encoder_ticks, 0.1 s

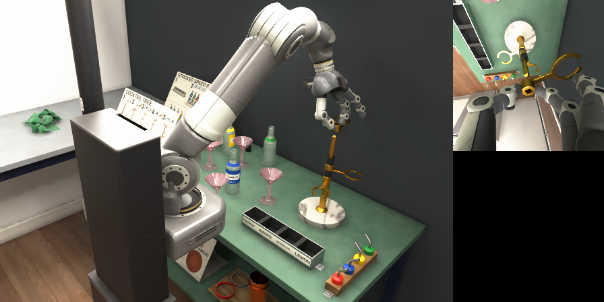R joints 41 33 59 90 -78 93 9, 644 -94 375, 9 -35 -93, 98 -13 14, 21, tips 0 -23 174, 30 95 176, 0 21 177, -30 95 176. Torso joints 832. Base. Camera -441 -671 879, 63 62 -47, 72 -70 3
2515,2423,2717,3072,1158,3101,2147,21,0,-23,174,30,95,176,0,21,177,-30,95,176,832,0,0,2048

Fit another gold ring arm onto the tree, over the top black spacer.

2510,2437,2710,3074,1160,3095,2158,7,0,5,161,30,95,176,0,-22,153,-30,95,176,832,0,0,2048
